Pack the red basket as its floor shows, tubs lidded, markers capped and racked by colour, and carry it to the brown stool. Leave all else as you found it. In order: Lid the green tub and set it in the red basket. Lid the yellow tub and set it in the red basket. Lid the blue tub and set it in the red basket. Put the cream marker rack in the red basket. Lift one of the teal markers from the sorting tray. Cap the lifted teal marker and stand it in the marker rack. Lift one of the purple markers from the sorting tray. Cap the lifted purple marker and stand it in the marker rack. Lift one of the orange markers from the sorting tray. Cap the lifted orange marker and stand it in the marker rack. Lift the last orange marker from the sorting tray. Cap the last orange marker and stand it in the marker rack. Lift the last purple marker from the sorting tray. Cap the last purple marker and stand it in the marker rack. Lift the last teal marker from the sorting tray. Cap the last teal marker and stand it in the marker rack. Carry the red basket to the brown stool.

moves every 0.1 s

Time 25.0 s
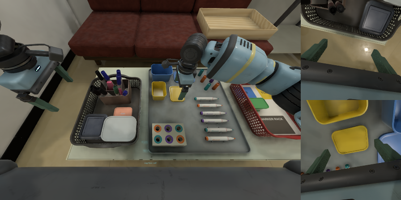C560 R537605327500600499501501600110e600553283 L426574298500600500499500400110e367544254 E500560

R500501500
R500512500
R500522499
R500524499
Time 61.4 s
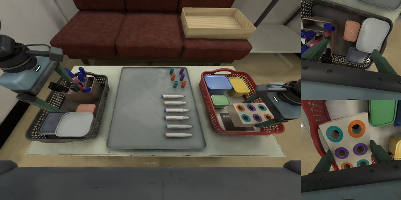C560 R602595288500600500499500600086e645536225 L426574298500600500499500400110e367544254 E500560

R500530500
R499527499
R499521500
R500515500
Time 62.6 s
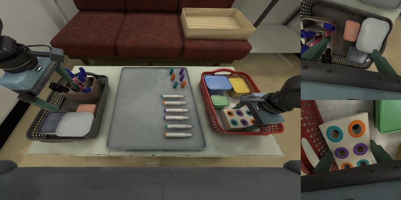C560 R602610289500600501499499600086e645539226 L426575298499600500499500400110e366540254 E500560

Le497485497
Le497486497
Le498484497
hold
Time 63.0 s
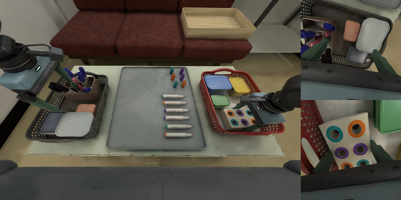C560 R602610289500600501499499600086e645540226 L426574298499600500499500400110e365534253 E500560

hold
hold
hold
R500500500500500500500
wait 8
R500500500500500500510
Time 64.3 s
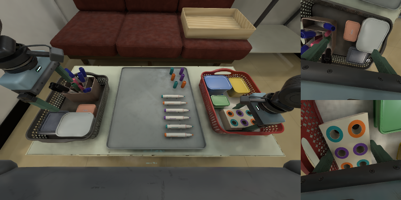C560 R602610289500600501499499600086e645539226 L426574298500600500499500400110e365533252 E500560

R500498500500500500506 L501498500
R497487500499500500500 L507487499
R493473502 L517479498
R483462506499501500500 L536490495
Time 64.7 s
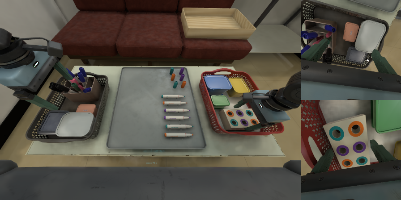C560 R601604289500600501499499600092e645539227 L429569297500600500499500400110e367531255 E500560

R472456509 L552507493500500500460
R466457511 L558518492500500500460e531503539
R464461512 L558521491500500499460e536504538
R466466511 L558522492500500499460e540508537
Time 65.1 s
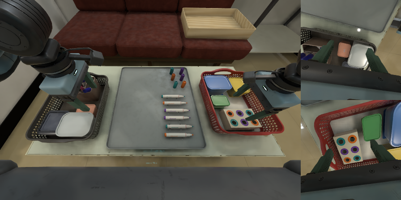C560 R586585293500600500500500600092e641538240 L453575294499600500499500400072e380533272 E500560

R471472510 L558523492500500499460e546511536
R478479507500501500500e488494524 L558523492500500500472e549511533
R484484505 L558523492e552512529
R491491503 L558523492e553514524
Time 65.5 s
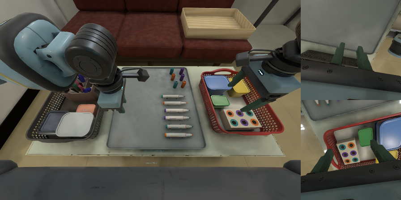C560 R576575297500600500500500600092e636536251 L479585290499600500499500400030e402538287 E500560

L557523492e555514519
L557523492e556512515
L557522492
L556522492
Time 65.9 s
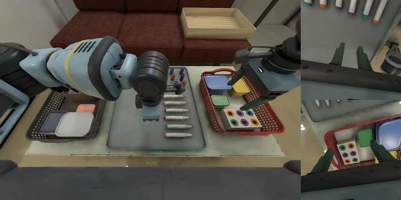C560 R575574297500600500500500600092e635536252 L504595286499600500499500400030e427543293 E500560

L554522492
L549519493
L541516495
L532513497e529503495
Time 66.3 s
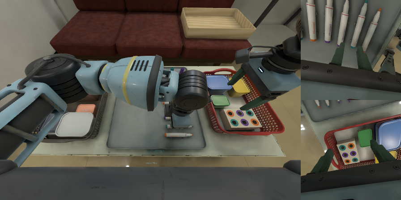C560 R575574297500600500500500600092e635536252 L526604282499600500499500400030e449549292 E500560

L523509498e520500496
L512504499e511502497
hold
L500500500
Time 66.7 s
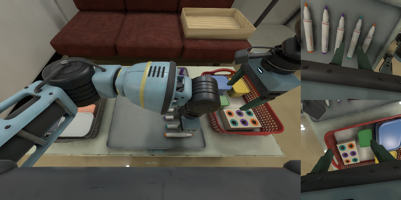C560 R575574297500600500500500600092e635536252 L532606281500600500499500400030e455550291 E500560

hold
hold
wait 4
L500511497
L501521495
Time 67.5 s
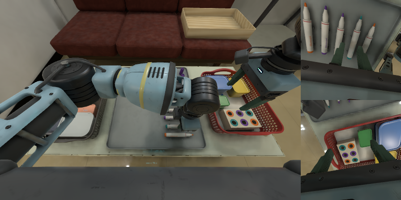C560 R575574297500600500500500600092e635536252 L532607281500600500499500400030e455551291 E500560

L501522496500501500500
L500517498
L500511499
L500505500500500500470
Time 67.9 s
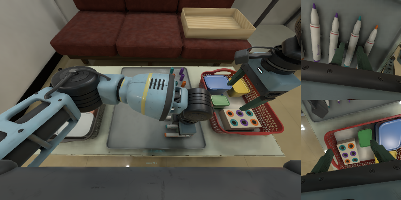C560 R575574297500600500500500600092e635536252 L532616280500600500498500400030e456555289 E500560

L500502500
hold
hold
R499502502 L499498501
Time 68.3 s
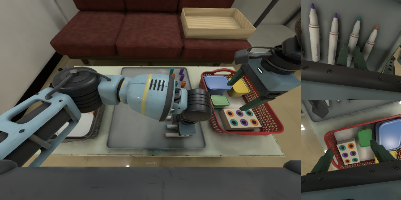C560 R575574297500600500500500600092e635536252 L532616280500600500498500400014e456555289 E500560

R490507510 L494486502501500497500
R480514521 L487473503500500494500
R470520531 L473467506500499489500e452488509
R464525538500500500460 L460466509500499484500e428490506
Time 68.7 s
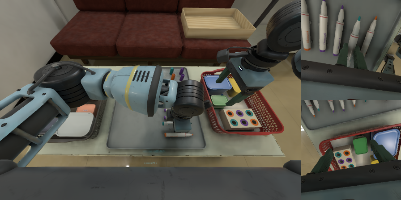C560 R567580306500600499500501600092e629539262 L526607281510600501499501400014e444552292 E500560

R460526541501500500460 L453468510499500480500
R460526541501500500460 L451470511499500479500
R461526540e458509532 L451471511500500479500
R462525539501500500460 L450471510500500480500
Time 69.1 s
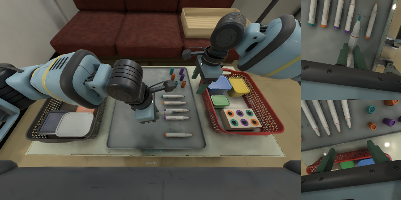C560 R550591323500600499500501600070e611545278 L505593286540592500500500400014e406552286 E500560

R466522536501500500466 L450471511500500480500
R471519530 L452472511500500480500
R478515523 L457475510500500482500
R485511517 L463478508500500485500
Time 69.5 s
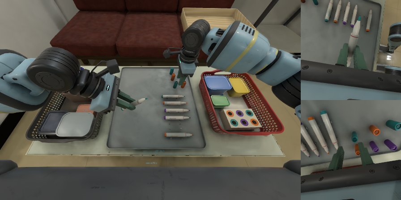C560 R538600337500600499500501600036e595548286 L484580291565576500500501400014e376552265 E500560

R492506509 L472483507500500489500
R497501503501500500500 L480488505500500492500
L489494503500500495500e490495487
hold
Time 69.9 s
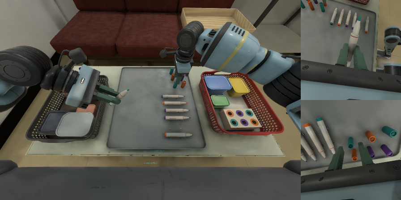C560 R535601339500600500500500600036e592549287 L475575293574567500500501400014e368550254 E500560

R501500500
hold
R500502500
R501512500
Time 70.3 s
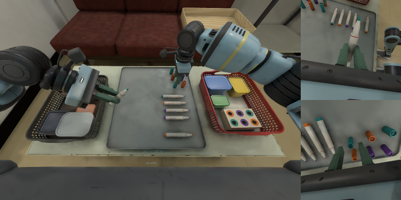C560 R535602339500600500500500600036e592549287 L475575293575567500500501400014e368549254 E500560

R502522499
R501524499
R500520499e499506499
R500512500
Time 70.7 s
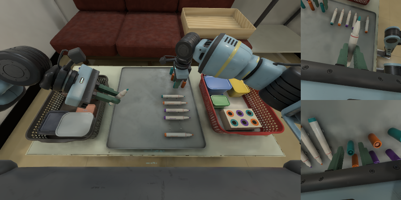C560 R536611339500600500500500600036e592553286 L475575293575567500500501400014e368549254 E500560

R501505500500500500464
hold
hold
hold
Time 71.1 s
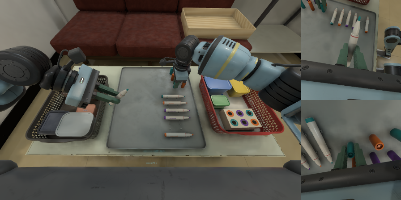C560 R536612339500600500500500600018e592553286 L475575293575567500500501400014e368549254 E500560

R499498500
R496485497501499502500
R492470492501497506500
R483460482502493512500
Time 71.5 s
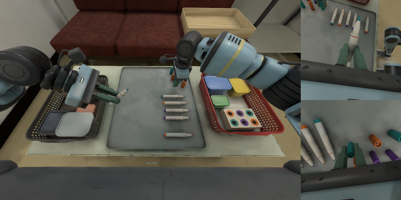C560 R535608338498600501499499600017e594551286 L475575293575567500500501400014e368549254 E500560

R475456474503490517500
R470455468504489520500e521495491
R468456465504488520500e519496491
R467457464504488519500e514498493
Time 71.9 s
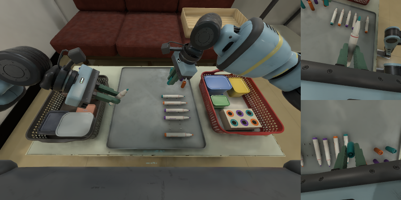C560 R522586324469595505483489598017e603549282 L475575293575567500500501400014e368549254 E500560

R467457465503489519500e509499495
R468456465502490517500
R469456464503491515500
R470457465503493514500
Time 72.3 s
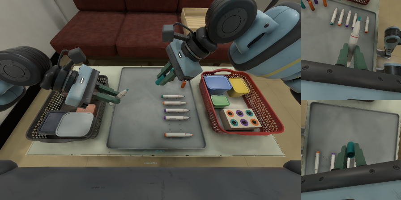C560 R508567308446584503473478594017e605548281 L475575293575567500500501400014e368549254 E500560

R471459466502494512500
R473466470501495509500
R475475475501496506500e486490509
R478490484
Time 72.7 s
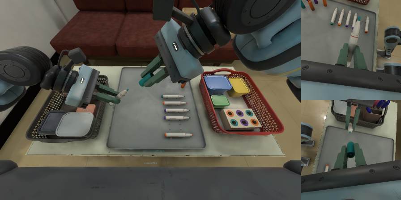C560 R496551295434575501469472591017e600544284 L475575293574567500500501400014e368549254 E500560

R481502491
R489505497
R497502499
hold
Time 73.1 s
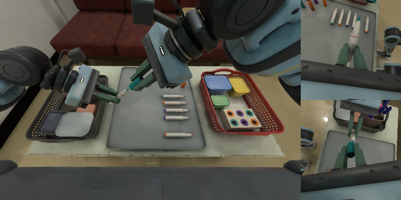C560 R490552293434575501469471591017e596544286 L475575293575567500500501400014e368549254 E500560

hold
R497505504
R494509507
R493509505 L500500500
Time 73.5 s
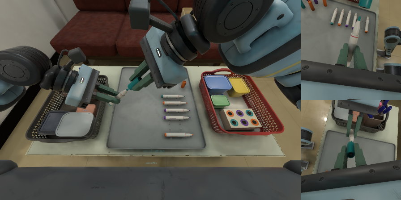C560 R489555295434575501469472591017e595546286 L475575293574567500500501400014e368549254 E500560

R494507502
R492509501
R490512500
R489512500
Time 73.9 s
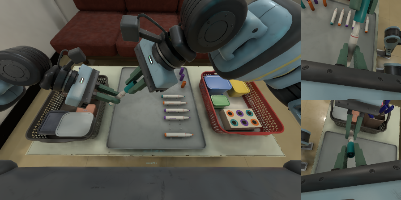C560 R486558295434575501469472591017e592548287 L475575293574567500500501400014e368549254 E500560

R489511500
R490511500 L502498500
R491510500 L504496500
R494507500 L505495500
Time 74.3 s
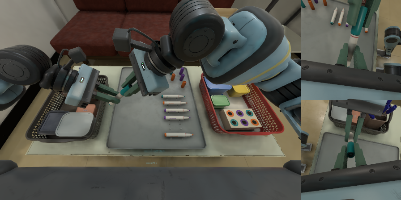C560 R482563295434575501469472591017e589550288 L475575293574568500500500400014e368549255 E500560

R493507499 L508492499500500499500
R493507499
R494507499 L507493499
R497504499 L504497499
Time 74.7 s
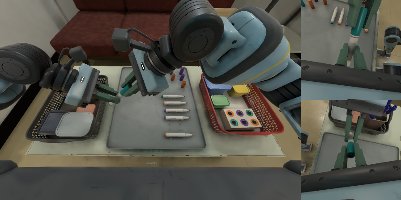C560 R482562295434575501469472591018e589550288 L475574293573568500500500400014e368549255 E500560

R500501499 L501501499
R500501500 L499501500
R500500500500500501500
hold
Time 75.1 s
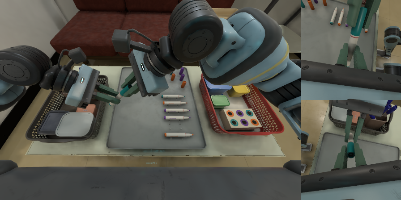C560 R481563295434575501469472591018e589550288 L475575293574567500500500400014e368549255 E500560

L500500500
L500500500500500499515
hold
hold
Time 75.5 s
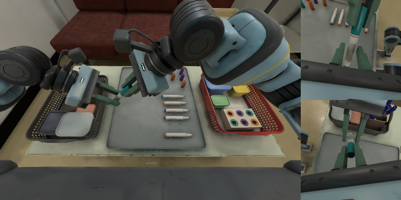C560 R482563295433575501469471591018e589551288 L475575293574567500500500400029e368549254 E500560

hold
R503499500
R516498501500501498500
R530497501499502496500e523490493
R541499500497507488500
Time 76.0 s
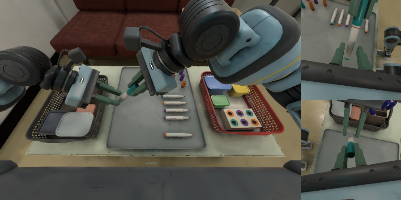C560 R488562295436576501470473591018e595549286 L475575293575567500500500400029e368549254 E500560

R548502500496512479500 L502501500500500501500
R555503500495514475500 L512507500500500505500
R562504500494514475500 L524513499500500510500
R566504499495513477500 L537519498500500515500
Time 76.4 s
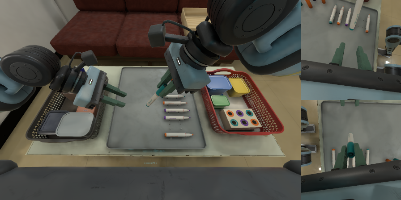C560 R512563295464593504482488598018e603538283 L480578293569572500500500400029e373551261 E500560

R567502498495512479500e529482483 L545523498500500518500e550500553
R567502498496510483500e533487478 L548525498500500519500
R567502498497507486500e535492473 L547525498500500520500
R566502498497505489500e537496468 L547524498500500520500
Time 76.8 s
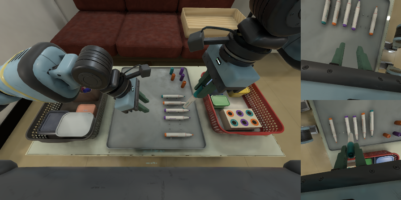C560 R541564294490599502495497600018e618533273 L500588292546589500499500400029e399550283 E500560

R565501499498504492500 L548524498500500519500
R564501498499503495500 L547523498500500518500
R563501498499502496500 L544521498500501516500
R561502498 L538519498501501513500
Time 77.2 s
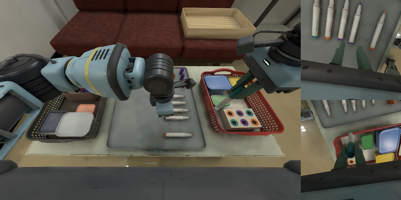C560 R570565293499600500499500600018e633533255 L521599291520598499499500400029e432549293 E500560

R557504496 L531518498501500512500e553496500
R545511488500501499500 L522516499500500512500
R530517481 L514513499500500511500
R515519480 L506507499500500506500
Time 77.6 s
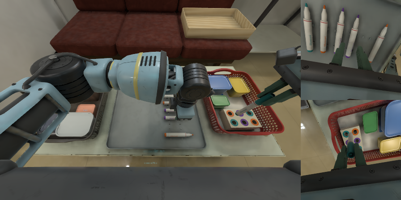C560 R590569288500600500500500600018e643534235 L531606290502600500499500400029e452547292 E500560

R505516483 L501502500
R500509491 L499500501500500500500
R500502497 L500500500
hold
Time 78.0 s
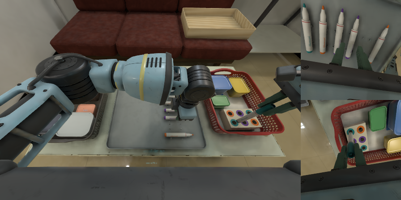C560 R591574283500600500500500600018e644534230 L531606290500600500499500400029e454547292 E500560

hold
R499505500 L500511500500501500500
R499510500500500501500 L499521499
R500511500 L499521499
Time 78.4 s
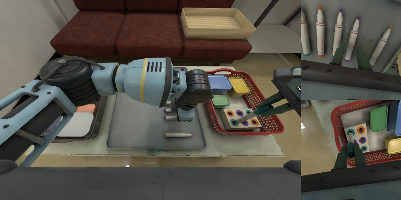C560 R591576283500600500500500600018e645535229 L531611290500600500498500400029e454550291 E500560

R501511499 L500516500
R500516499 L500511500
R500520500 L500506500
R500519500
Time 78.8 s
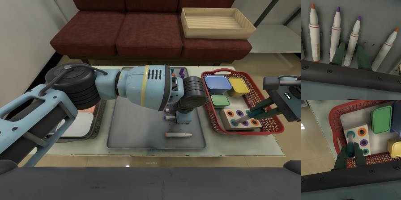C560 R591583283500600500500500600018e645536228 L531616290500600500498500400029e454553290 E500560

R500515500
R500508500
hold
hold
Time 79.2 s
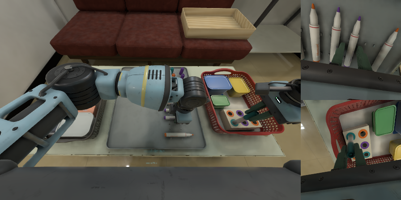C560 R591587283500600500500500600018e645537228 L531616290500600500498500400029e454553290 E500560

R500500500500500500510 L500500500500500500470
R500500500500500500508
hold
hold
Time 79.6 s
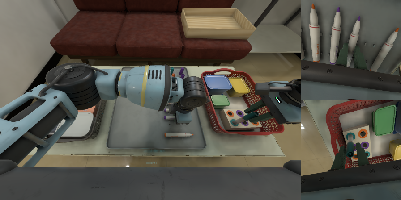C560 R591587283500600500500500600026e645537228 L531616290500600500498500400015e454553290 E500560

R500497500 L499498500
R500485500 L494486500500500498500
R498471503 L488473501500500494500e476486507
R491465514e495494522 L474467501500500489500
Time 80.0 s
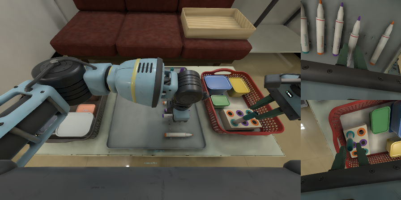C560 R590578284499600501501499600026e645536229 L527608290507600500498501400014e449550292 E500560

R483469528500500500510 L461466501500500483500
R475488539 L454469502499500480500
R471510545 L452471502499500479500
R470522546 L451471502499499479500
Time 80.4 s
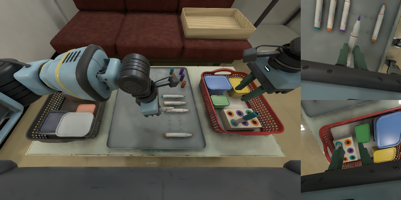C560 R579576302499600500500500600036e637537249 L507594291536593500499501400014e415549290 E500560

R470523547e470511545 L450471502499499479500
R470524547e469509541 L451471502500500480500
R470524547e466509539 L453472502500500480500
R471525547 L458475502500500482500
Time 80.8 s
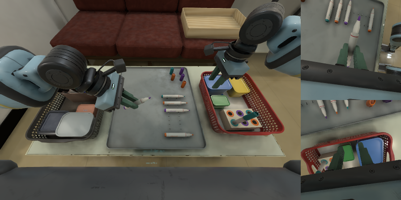C560 R566586322499600499501501600036e623541268 L486581292563578500500500400014e382550271 E500560

R470524547501499499500 L464478503500499485500
R471524546 L473483502500499489500
R472523544501500500500 L480488501500500492500
R476520539 L489494501
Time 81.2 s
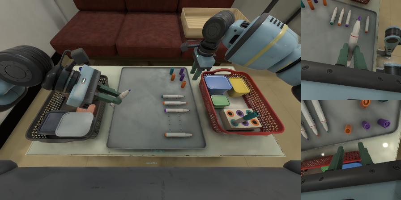C560 R554596342500600499500501600036e605546282 L475575293574567501500501400014e368549255 E500560

R480517534 L496498501500500498500
R485514527
R489511519
R494506510
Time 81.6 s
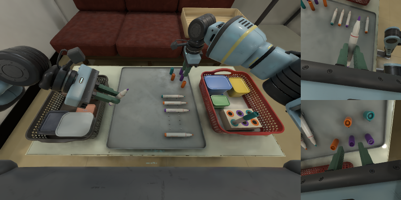C560 R548601352500600500500500600036e591548288 L475574293575566500500501400014e367549254 E500560

hold
hold
hold
R500512501e499501500
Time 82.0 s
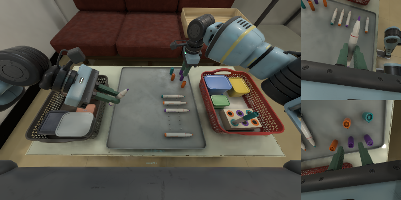C560 R547602352500600500500500600036e590548288 L475574293575567500500501400014e367549254 E500560

R500523501
R500524500
R499519500
R500512500
